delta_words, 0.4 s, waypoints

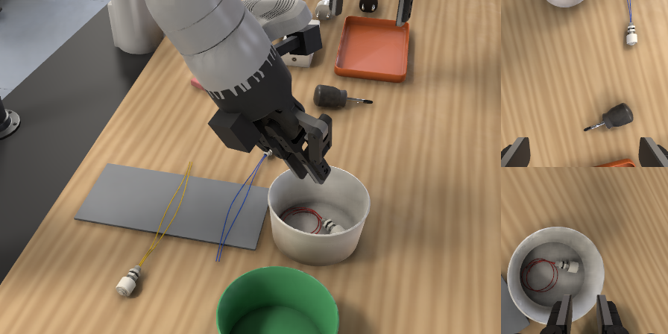R 56 421 480, 49 87 6, 68 -33 -66, 21. L 160 387 751, -4 97 -24, -86 8 50, 85. Camera 565, 0 67 75, 100 0 0

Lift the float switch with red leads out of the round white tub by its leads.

R right 3 down 2 away 5 cw 1 tipright 1 L right 0
